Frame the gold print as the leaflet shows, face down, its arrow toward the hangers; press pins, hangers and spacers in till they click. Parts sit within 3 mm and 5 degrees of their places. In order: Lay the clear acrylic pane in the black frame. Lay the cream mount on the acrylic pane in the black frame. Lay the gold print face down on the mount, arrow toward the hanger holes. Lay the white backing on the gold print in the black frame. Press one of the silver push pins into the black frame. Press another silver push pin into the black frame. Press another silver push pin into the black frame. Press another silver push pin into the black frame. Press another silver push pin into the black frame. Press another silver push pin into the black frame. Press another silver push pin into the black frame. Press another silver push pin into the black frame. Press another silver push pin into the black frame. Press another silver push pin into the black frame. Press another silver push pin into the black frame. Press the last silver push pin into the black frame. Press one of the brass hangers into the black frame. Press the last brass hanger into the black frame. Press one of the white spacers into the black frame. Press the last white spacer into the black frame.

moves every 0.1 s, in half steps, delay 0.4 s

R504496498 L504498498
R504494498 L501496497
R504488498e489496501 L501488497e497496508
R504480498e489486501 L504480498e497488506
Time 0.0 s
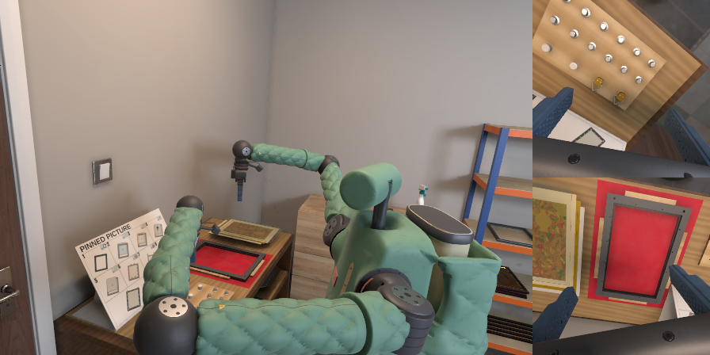C514 R475618620500600500505500400110e586586675 L443647502500600500505500400110e463604378

R504472498e488478502 L504472498e495480507
R504466498e488472502 L504466498e495474507
R504458498e488466502 L502460499e496468509
R504450498e487460500 L501452497e497462508
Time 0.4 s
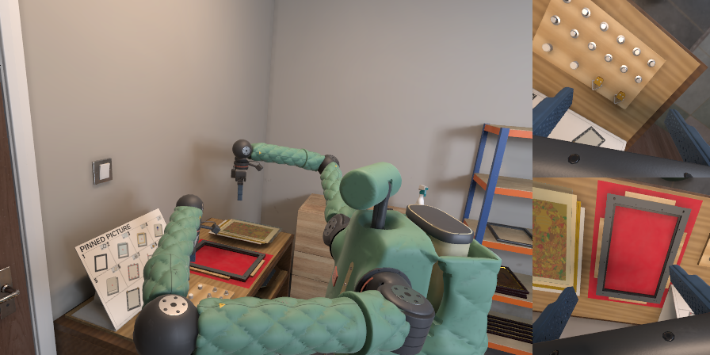C514 R475617620500600500505500400110e586586675 L443646502500600500505500400110e463603378

R504446498e487458500 L503446496e497458508
R503448496e487460500 L504448498e497460508
R503456496e488464502 L502456499e496466509
R504462498e488466502 L502462499e496468509
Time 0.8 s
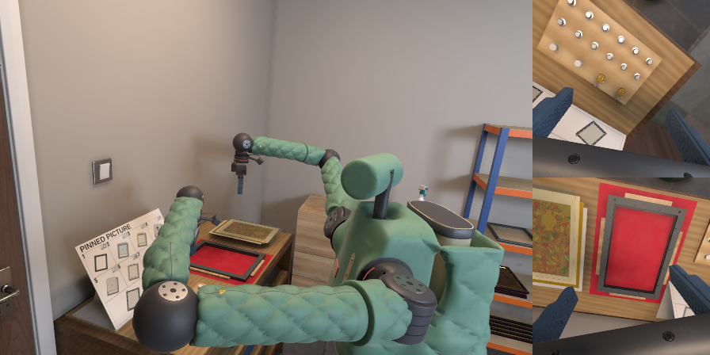C514 R475609620500600500505500400110e586579675 L443638502500600500505500400110e463596378

R502460499e489464501 L504460498e497466508
R504460498e489466501 L503458496e497468506
R505462497e488468502 L503462496e495472507
R504456498e488462502 L504458498e496466509
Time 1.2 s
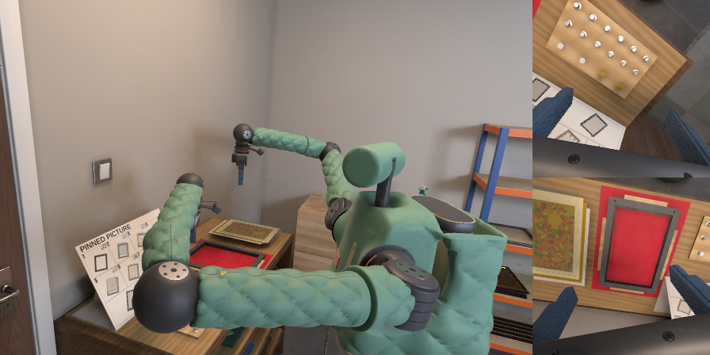C514 R475599620500600500505500400110e586569675 L443628502500600500505500400110e463587378

R504458498e489462501 L504458498e496464509
R504456498e489462501 L501456497e496464509
R504456498e488462502 L501456497e496466509
R504454498e488460502 L504454498e496462509
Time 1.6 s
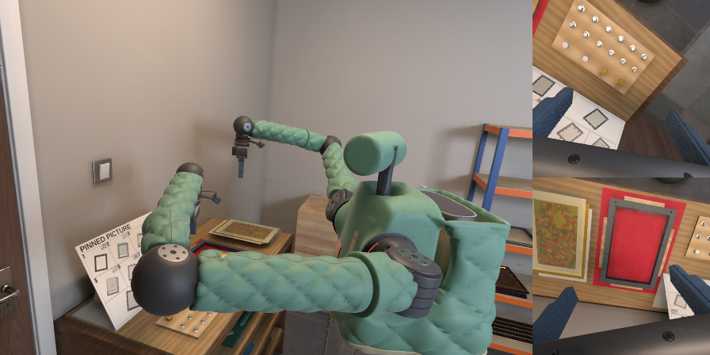C514 R475590620500600500505500400110e586561675 L443620502500600500505500400110e463578378

R504454498e488460502 L504456498e496462509
R504450498e487458500 L504452498e496460509
R504456498e488460502 L504456498e496464509
R505456497e488460502 L503456496e496464509
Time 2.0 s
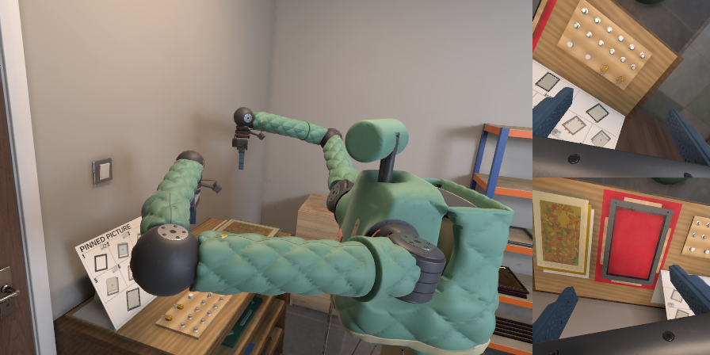C514 R475581620500600500505500400110e586552675 L443610502500600500505500400110e463569378

R504450498e487458500 L501452497e496460509
R504454498e487460500 L502456499e496462509
R504458498e488462502 L504458498e496466509
R504456498e488462502 L504456498e496464509
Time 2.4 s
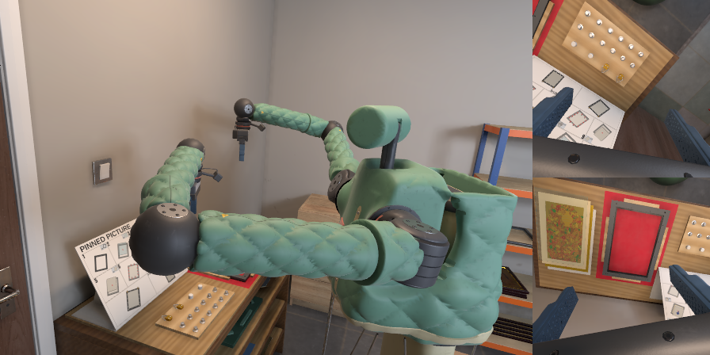C514 R475572620500600500505500400110e586542675 L443601502500600500505500400110e463559378

R503452496e487460500 L503452496e496462509
R504456495e487462500 L503456496e496466509
R505462497e488466502 L503462496e496470509
R504460498e488464502 L504460498e496466509
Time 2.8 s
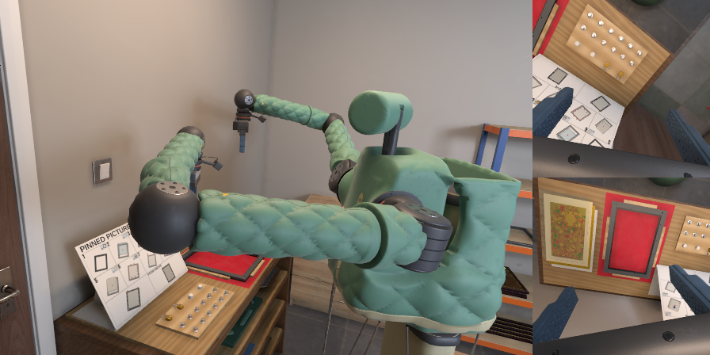C514 R475562620500600500505500400110e586533675 L443592502500600500505500400110e463550378

R504456498e488462502 L504456498e496464509
R504458498e488462502 L504458498e496466509
R505462497e488464502 L504462498e496468509
R505468497e488468502 L503470496e496472509
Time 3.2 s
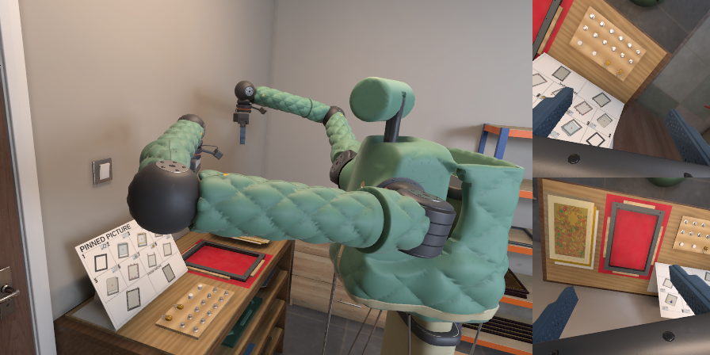C514 R475554620500600500505500400110e586524675 L443583502500600500505500400110e463541378

R504476498e486478503 L503478496e496480509
R504486498e486492503 L502486499
R504492498e485498501 L502492499
hold
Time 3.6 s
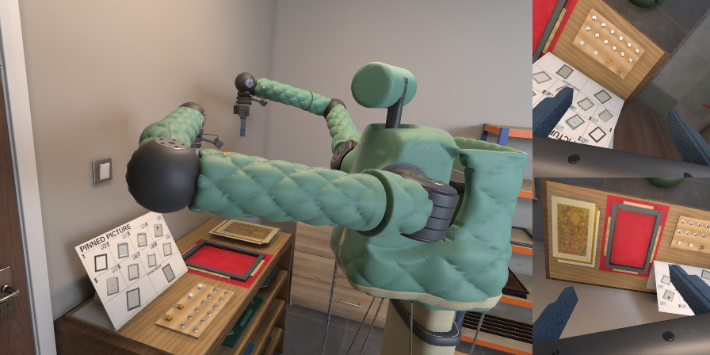C514 R475545620500600500505500400110e587515675 L443575502500600500505500400110e463532378

hold
hold
hold
B498501493
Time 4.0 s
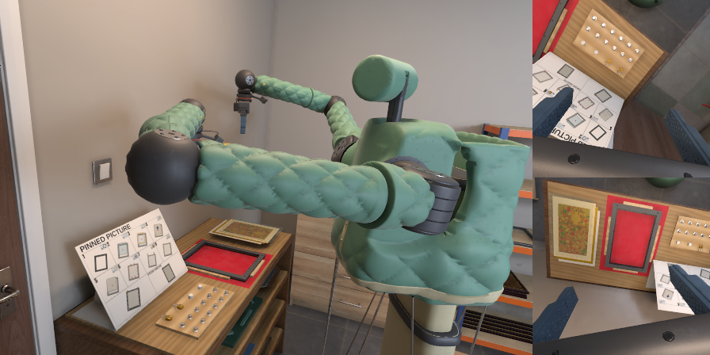C514 R475543620500600500505500400110e587511675 L443573502500600500505500400110e463529378

B492503477
B487504461
B483506451
B482506448
B485505456
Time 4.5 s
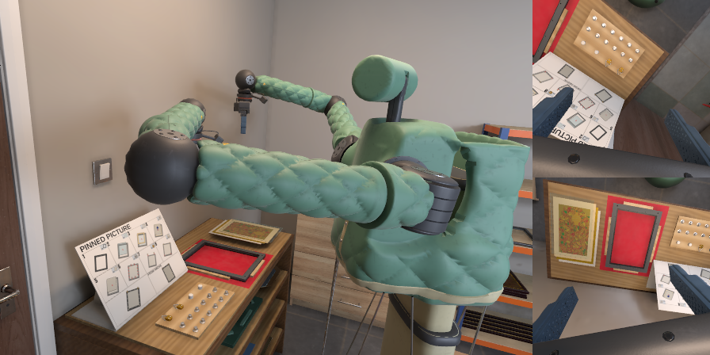C514 R476543621500600500504500400110e589511675 L443573503500600500504500400110e463529379

B491503472
hold
hold
hold
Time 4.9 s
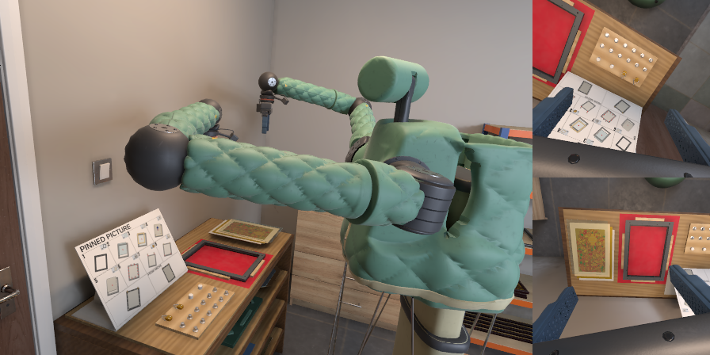C514 R504543635500600500490500400110e623512673 L455572523500600500490500400110e456528397

hold
hold
hold
hold
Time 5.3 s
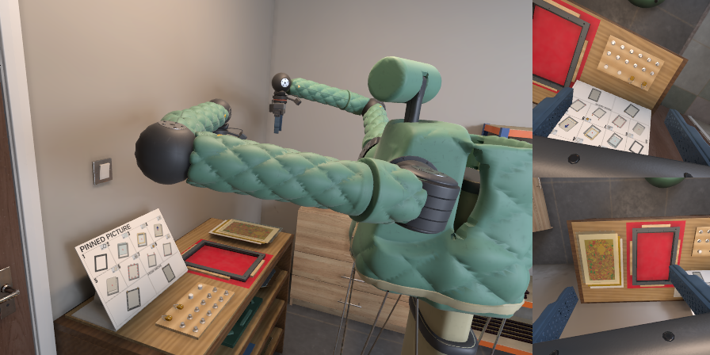C514 R513543639500600500485500401110e631511672 L458573529500600500486500401110e454530403

hold
hold
hold
R501498497 L501498497
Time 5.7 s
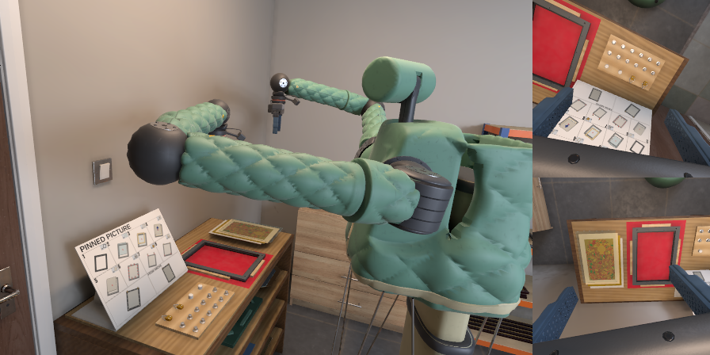C514 R513543639500600500485500401110e634511671 L459572530500600500485500401110e454528404

R505496497501502502500
R505500497499504503500
R503506496496508502500
R495514496495512503500e485506506
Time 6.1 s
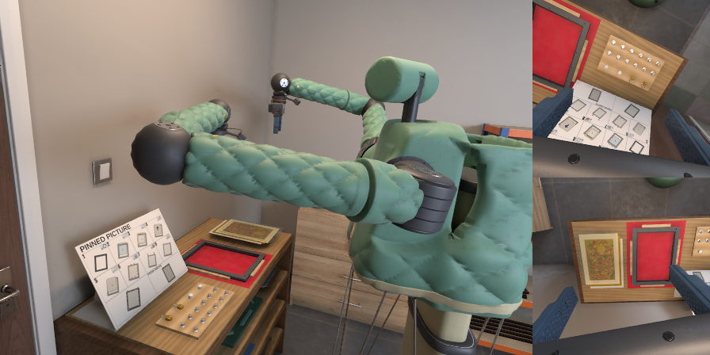C514 R513543639500600500485500401110e633511672 L459573529500600500486500401110e454529403

R489520492495516503500e484500504
R485526492495518503500e483506507
R482530491491522505500e486512507
R482534491489526506500e488512506
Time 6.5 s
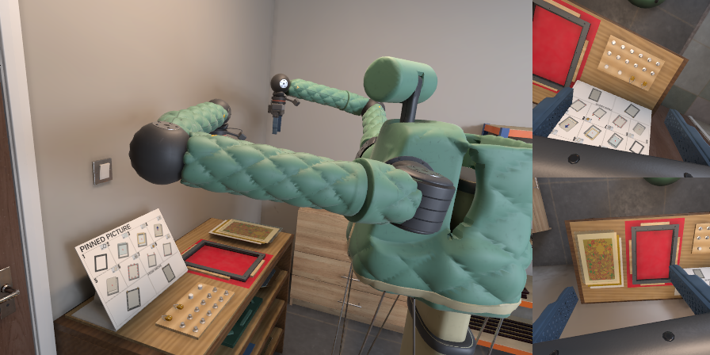C514 R512544639499600499482498402110e634512672 L459572530500600500486500401110e454529404

R484538490489530506500e488510506
R481544490488534506500e486512507
R479546490485536506500e484516508
R478550489484540504500e482518509
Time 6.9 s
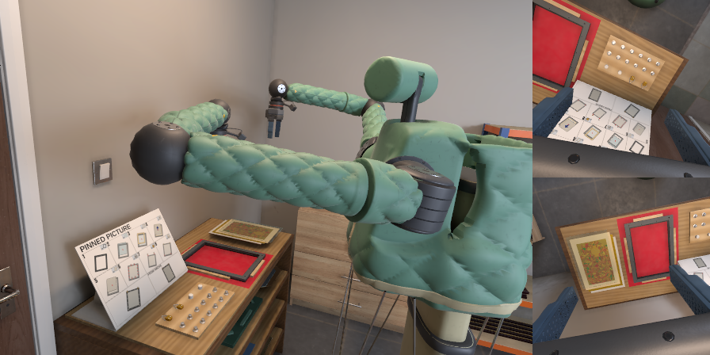C514 R509551638496600493468493405110e633512672 L459573529500600500486500401110e454529403

R476556488482544505500e482520509
R476560488481548503500e485520510
R477560490479550502500e485522510
R478560491477552503500
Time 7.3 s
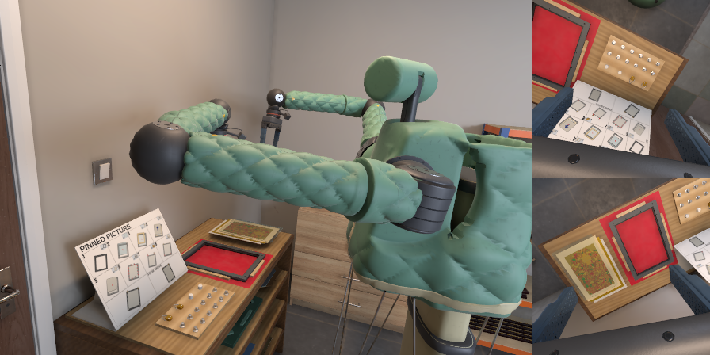C514 R504561636490598485446482418110e633512672 L459573530500600500486500401110e454529404

R480562492476554501500
R483564493473556500500
R484566495470560500500
R487568496469562496500e488528511
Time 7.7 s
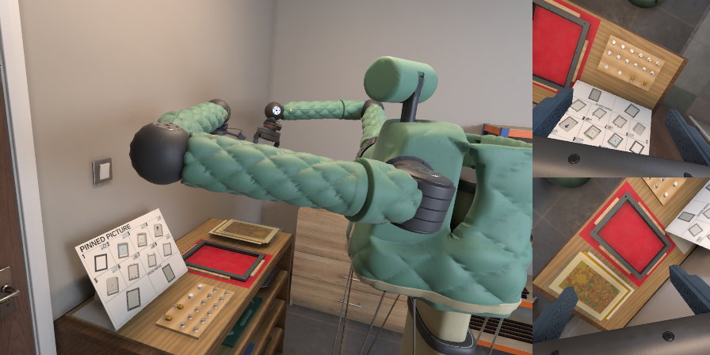C514 R498575634481595476421471446110e633513672 L459573530500600500486500401110e454529403

R489566497469562496500e488532511
R491568500466564495500e489528510
R495566503464564496500e488524508
R500566504463566494500e488524508
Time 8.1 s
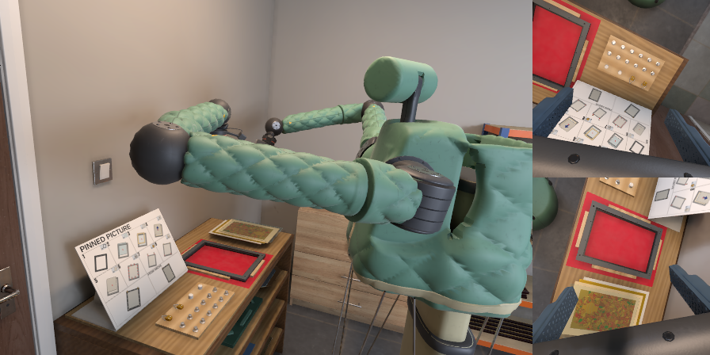C514 R493590633469589467407464492110e633513672 L459573530500600500486500401110e454529403

R505566509461566493500e488524508
R508564512461566493500e493524508
R512564514459566494500e493526508
R517562516459564494500e493524508
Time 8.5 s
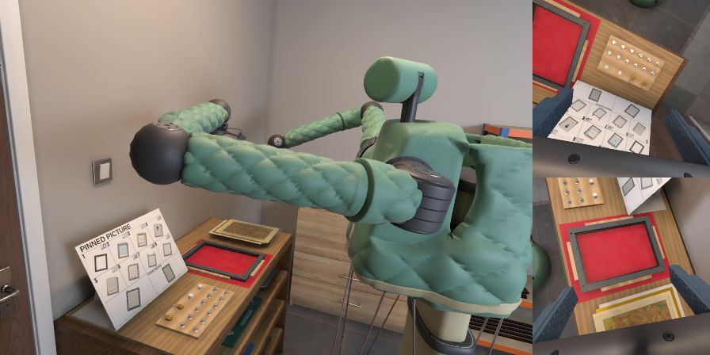C514 R490606634455581463415473545110e633516673 L459573530500600500486500401110e454529403

R524560519459564494500e492522506
R527558522458564497500e497522506
R531554525458562497500e497522506
R535550525456560498500e491518505
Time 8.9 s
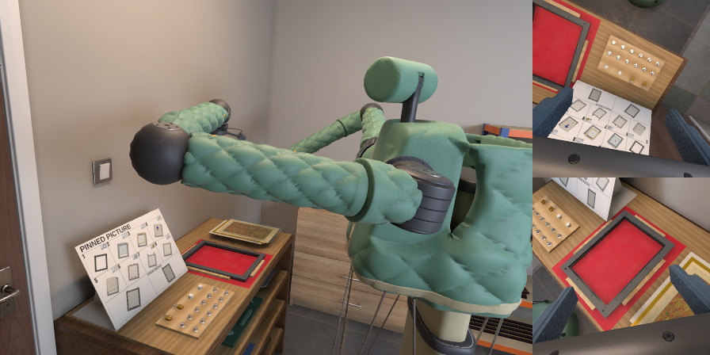C514 R491621637441573466449499586110e633517673 L459573530500600500486500401110e454529403

R541550526459558499500e494518505
R546548528458560502500e496520505
R549544529461558502500e500518504
R551540528463552503500e496516505
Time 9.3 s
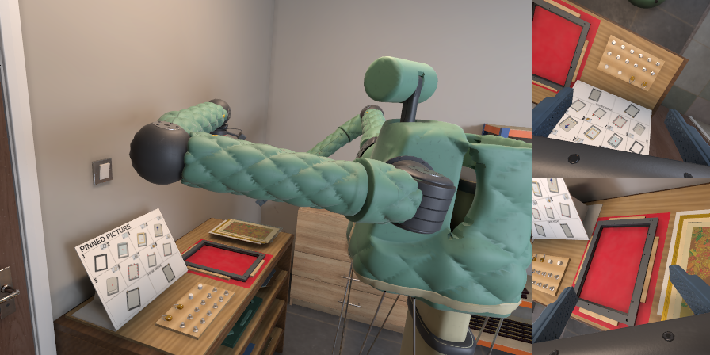C514 R497635642429565475494530595110e634519674 L459573530500600500486500401110e454529403

R550534526464548505500e496514505
R551532525467546506500e496516505
R552528522470544507500e497516504
R552524522472542508500e497514504
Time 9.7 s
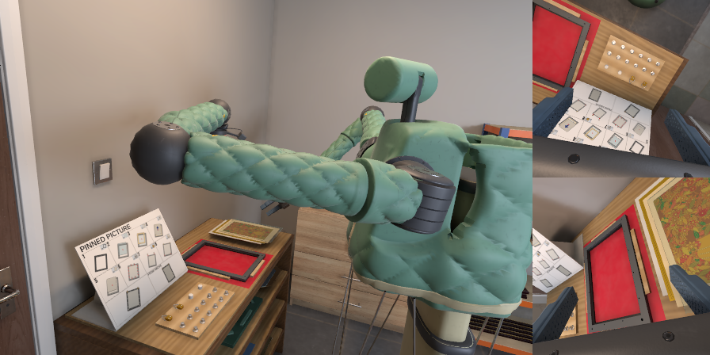C514 R506646649420559489532558575110e635521674 L459573530500600500486500401110e454529403

R551520521475538508500e497512504
R550516519475534508500
R549516517478532509500
R545512517482528509500
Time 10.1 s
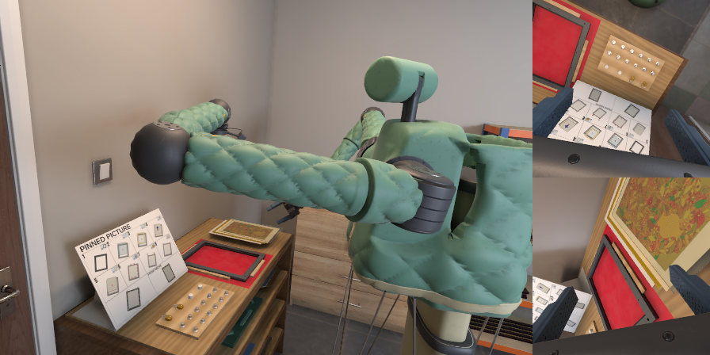C514 R517654655416554504551576541110e635522674 L459573530500600500486500401110e454529403

R541510515484524508500
R536506513486522507500
R531504508488520506500
R528504506489516506500
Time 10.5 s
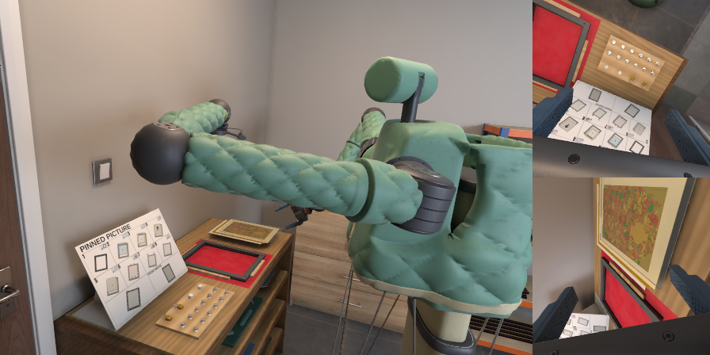C514 R528658660415551517553584511110e636522674 L459573530500600500486500401110e454529403

R525502505491512505500
R518500504495508503500
R513500503496506502500
R507498501
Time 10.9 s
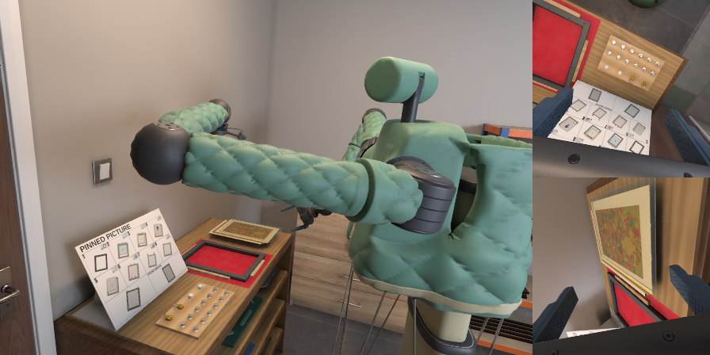C514 R536661663416548526548588492110e637523674 L459573530500600500486500401110e454529403

hold
hold
hold
hold
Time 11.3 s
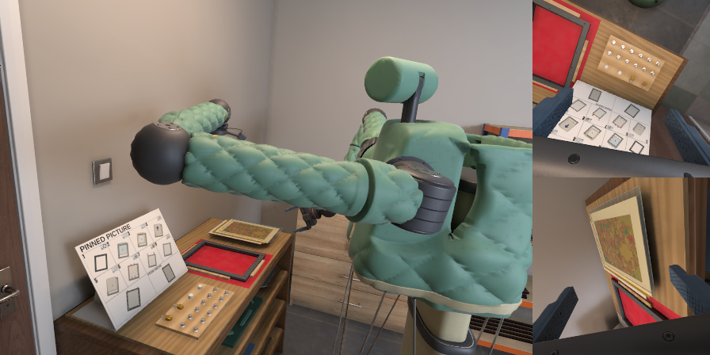C514 R540662664417547529545588484110e637523674 L459573530500600500486500401110e454529403

R503496496
R504494495
R504494495
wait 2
R497508499502500504484
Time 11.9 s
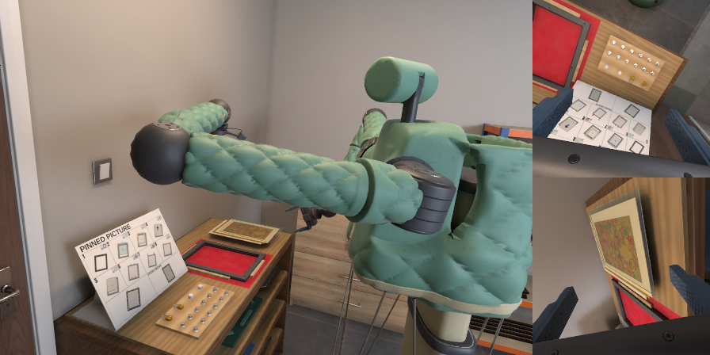C514 R540662664417547529545588484110e637523673 L459573530500600500486500401110e454529403

R492520502504500507460
R487530505502502508460
R484538504503502510460
R483538507506500511460
R483538507506500511461
